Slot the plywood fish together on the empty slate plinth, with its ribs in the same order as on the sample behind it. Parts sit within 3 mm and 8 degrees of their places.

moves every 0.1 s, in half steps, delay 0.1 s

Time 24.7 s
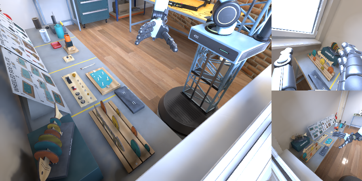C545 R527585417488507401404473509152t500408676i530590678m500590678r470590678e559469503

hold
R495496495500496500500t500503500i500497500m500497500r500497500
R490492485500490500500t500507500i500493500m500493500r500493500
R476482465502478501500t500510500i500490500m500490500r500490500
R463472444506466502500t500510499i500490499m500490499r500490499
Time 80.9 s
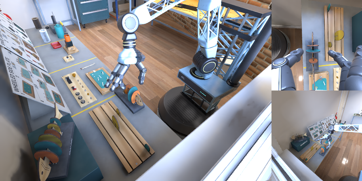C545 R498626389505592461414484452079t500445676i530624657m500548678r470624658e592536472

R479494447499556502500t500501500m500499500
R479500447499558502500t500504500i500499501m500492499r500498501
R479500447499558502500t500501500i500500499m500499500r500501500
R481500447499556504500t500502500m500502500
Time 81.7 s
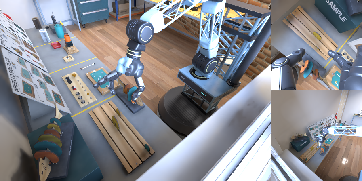C545 R489625367473592470406483531074t500450676i530625656m500548678r470624657e594537460

R481502449501552504500
R479506447501554502500
R479508447501554502500
R482520452501548502500
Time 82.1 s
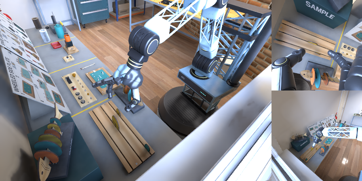C545 R484626356463592483426482565074t500450676i530625657m500548678r470624657e591542447

R486532461501540502500
R490540477501526502500
R495542488501512502500
R499532498
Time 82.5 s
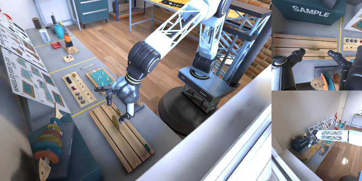C545 R482633351460591492441481579074t500450676i530625657m500548678r470624657e588546437

R500522500
hold
R500502500
hold
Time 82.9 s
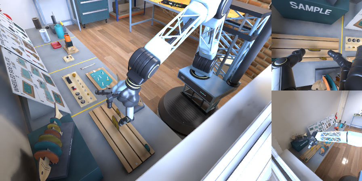C545 R481636351460591492441481579074t500450676i530625657m500548678r470624657e588547436

hold
R499508502
R498520501
R498538501
R498552499
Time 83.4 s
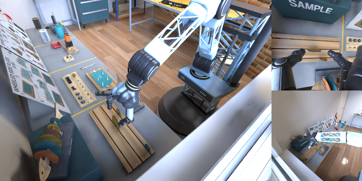C545 R481641351460591492441481579074t500450676i530625657m500548678r470624657e587547435

R500560500
R500558500t500502500m500498500e488508492
R499542502t500505500m500495500
R499526502t500509500m500491500
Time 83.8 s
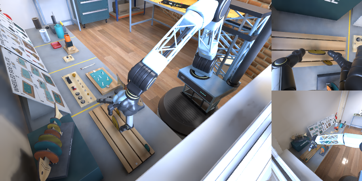C545 R481652351460591492441481578071t500451676i530625657m500546678r470624657e584549433

R500512500t500511500m500489500
R500504500t500502500i500499501m500497500
Rt500508499i500495504m500488498r500496504
Rt500515497i500493506m500477494r500493506
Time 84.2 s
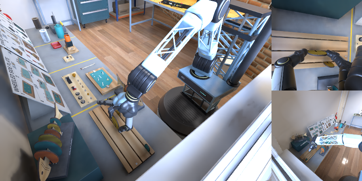C545 R481654351460591492441481579058t500457676i530624658m500539678r470624657e584550433

Rt500520495i500493506m500470491r500493506
R500498500t500520495i500492506m500472492r500492506
R500488500t500521495i500492506m500471492r500492506
R500474500i500492506r500492506
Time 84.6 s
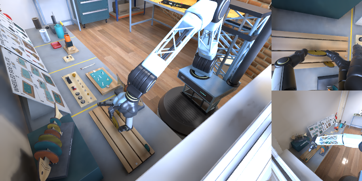C545 R481653351460591492441481579055t500459676i530614665m500537677r470615665e584549433

R501452502500498500500i500492505r500492505
R502432509500492500500i500492505r500492505
R506414524500478500500i500493504r500492505
R510410540498464499500i500492504r500492505
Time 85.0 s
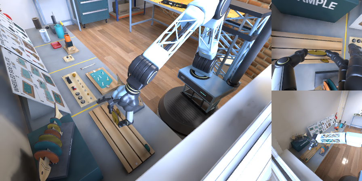C545 R482640353460591489435480574055t500459676i530605671m500537677r470605671e587546439

R515414552499456498500
R516422554499450498500i500494503
R516432556499448498500i500494502
R514438556499448498500
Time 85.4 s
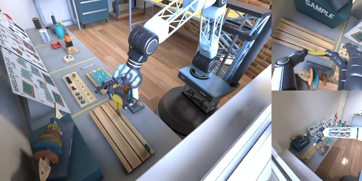C545 R485623364467591475414481547054t500459676i530597675m500537677r470599675e593538456

R514446556499448496500
R514464556499448496500
R515480558499448496500
R515492558501446496500
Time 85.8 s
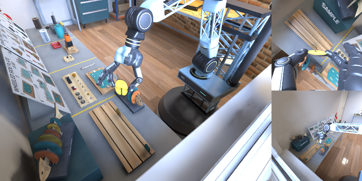C545 R489614376480591465402482510054t500459676i530594676m500537677r470599675e596536466

R515496560501442496500
R516504562501440496500
R517514567501438496500
R516526562502440494500
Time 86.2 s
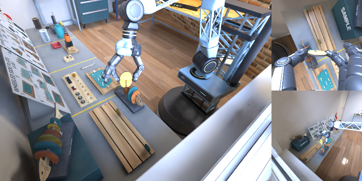C545 R493615389497592460407483467054t500459676i530594676m500537677r470599675e595535472

R515540554502448494500
R510552540501462496500
R506554522501478498500
R502546509
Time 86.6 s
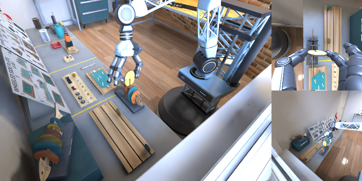C545 R495624398510592462420484441054t500459676i530594676m500537677r470599675e590537474

R501530502501498498500
R499516502
hold
hold
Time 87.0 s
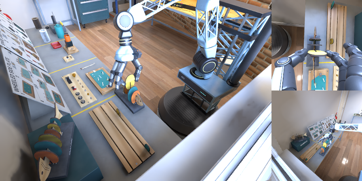C545 R495629398511592462421485441054t500459676i530594676m500537677r470599675e588537473

R500500500
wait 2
R501502498
R501506496
R501510498
R500510500
R500510500
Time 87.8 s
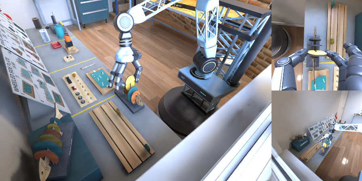C545 R495630397511592462421485441054t500459676i530594676m500537677r470599675e587538473

R500510500
R500512500
R500512500
R500510500
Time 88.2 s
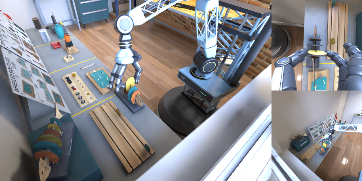C545 R495633397511592462421485441054t500459676i530594676m500537677r470599675e587538473

R500510500
R500510500
R500510500
R500510500
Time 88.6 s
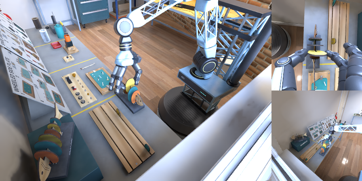C545 R495635397511592462421485441054t500459676i530594676m500537677r470599675e586538473

R500512500
R500512500
R500512500
R500510500
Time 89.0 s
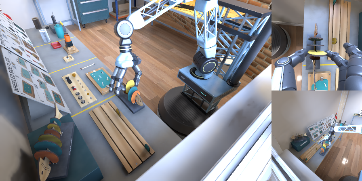C545 R495637397511592462421485441054t500459676i530594676m500537677r470599675e585538473

R500510500
R499510502
R499512502
R500512500
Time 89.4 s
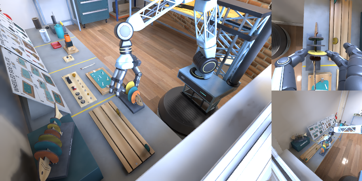C545 R495640397511592462421485441054t500459676i530594676m500537677r470599675e585539473

R500512500
R500510500
R500510500
R500512500
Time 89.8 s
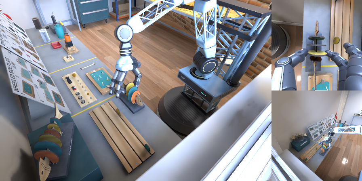C545 R495642397511592462421485441054t500459676i530594676m500537677r470599675e584539473

R500512500
R500510500
R500510500
R500510500
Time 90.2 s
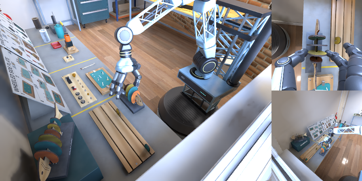C545 R495645397511592462421485441054t500459676i530594676m500537677r470599675e583539472

R500510500
R502508501
hold
R500500500
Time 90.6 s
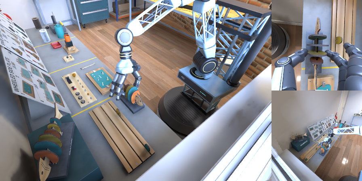C545 R495646397511592462421485441054t500459676i530594676m500537677r470599675e582540472

hold
hold
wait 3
R500498500t500513497m500480495
R500496500t500503499m500495499
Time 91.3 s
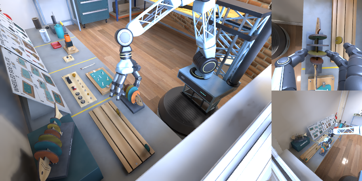C545 R495646397511592462421485441054t500459676i530594676m500537678r470599675e582540472

Rt500499500m500501500
R500496500
R500496500t500499500
Rm500501500
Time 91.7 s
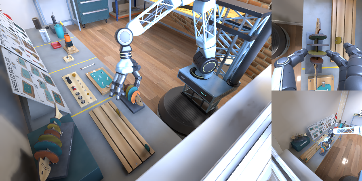C545 R495646397511592462421485441059t500457676i530594676m500539678r470599675e583539472

R500498500t500497500i500504498m500504500r500503498
R500496500t500493500i500513493m500508500r500512492
R500486500i500522488r500515491
R500474500t500496500m500504500r500516489
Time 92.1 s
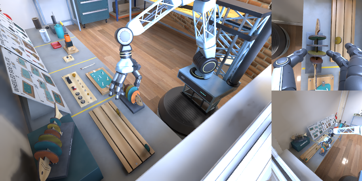C545 R495644397511592462421485441070t500453676i530606670m500545678r470609669e583539472

R498452499500502500500t500499500i500512492m500501500r500514490
R499432496500506500500t500502500i500511491m500498500r500510492
R495418486500522500500t500506500m500495500
R492412477501538502500t500509500m500491500
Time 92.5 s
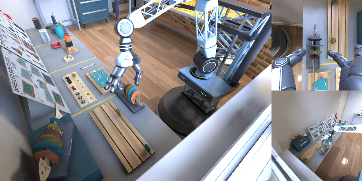C545 R495631396508592461417485447069t500453676i530622659m500545678r470622659e589537473

R488414468501550502500t500505500i500503498m500495500
R485422463501558502500t500505500m500495500
R484446460501562502500t500501500
R486468461501560504500m500499500
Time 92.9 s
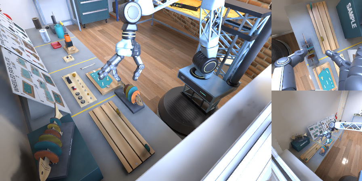C545 R491615389491592463402484485056t500459676i530625656m500538678r470625657e597535471

R487494463501558504500t500503500m500498500
R487516463503556505500t500507499i500498501m500490498r500498502
R487534463503556503500t500501500i500499500m500499500r500500499
R485546463503554503500t500503500m500497500r500499500
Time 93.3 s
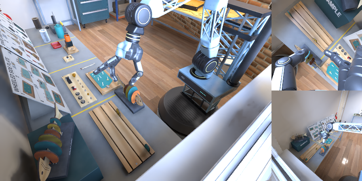C545 R488617381475593472405483527047t500463675i530623658m500533677r470624658e598535466

R485552465503554503500t500499500i500502499m500503501r500501499
R487556463503554503500
R487556463503554503500t500499500
R487560465503550503500
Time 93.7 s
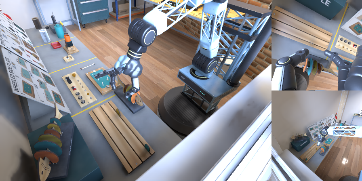C545 R485628374466593486424481562050t500462675i530625657m500535678r470625657e594538456

R487564470503544503500
R491566479504532501500
R496560491502516501500
R499544498500506500500
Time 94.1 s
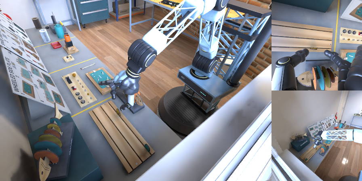C545 R483641369463593496441480578050t500462675i530625657m500535678r470625657e589542446

R500528500
R500516500
hold
hold
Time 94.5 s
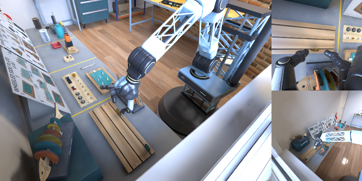C545 R483646369463593497442480579050t500462675i530625657m500535678r470625657e588543445

R499506502
R499514502
R499528502499500502500
R499540502
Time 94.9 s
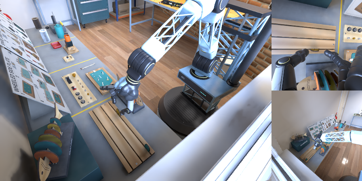C545 R482649369463593496442480579050t500462675i530625657m500535678r470625657e588544444

R499546502
R500544500500498500500t500501500m500499500e485508496
R502534501t500504500m500495500
R499520502t500508500m500492500
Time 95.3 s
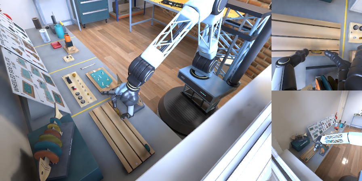C545 R482658370463593496441479578048t500463675i530625657m500534678r470625657e585545443

R500508500t500511500m500489500
Rt500501500m500498499
Rt500507499i500497502m500489497r500496503
Rt500512496i500494505m500479492r500493506
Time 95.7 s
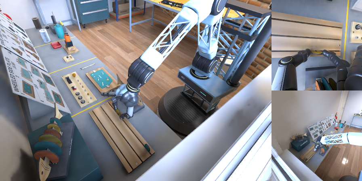C545 R482658369463593496441480578034t500469675i530624658m500527677r470624658e585545443

Rt500518494i500493506m500472489r500493506
R500500500i500492506m500475490r500492506
R500492500t500519494i500492506m500475491r500492506
R500476500t500516495i500492506m500478492r500492506
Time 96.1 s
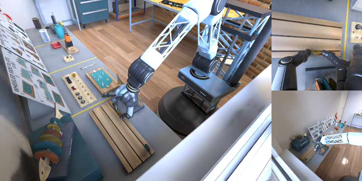C545 R482658369463593496441480578031t500470675i530615665m500524677r470614665e585545443

R501450502500498500500t500510498i500492505m500486497r500492505
R502430507500494500500t500507499i500492505m500490498r500492505
R503416519500480500500i500492505r500492505
R504412532498464499500t500507498i500492505r500492505
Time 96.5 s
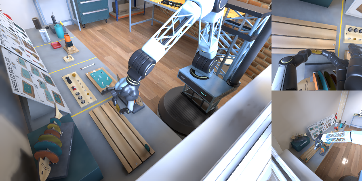C545 R483645371463593493436479574032t500470676i530605671m500526678r470605671e589542448

R503416542499454498500t500508498i500492504m500487496r500493504
R505428545499450498500t500511497i500496502m500484495r500496502
R505444545499450496500t500512496i500497501m500481493
R506458547499450496500t500514495i500497501m500479492r500498500
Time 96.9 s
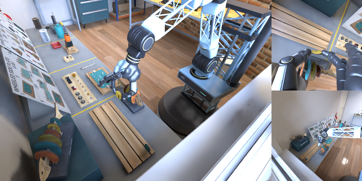C545 R484629380468593480414480547031t500471676i530598675m500525678r470599675e595537462

R505474545499448496500t500516495m500476491
R504486547499446496500t500518494i500497501m500473490r500497501
R503496549499446496500
R503500549499446496500r500498501
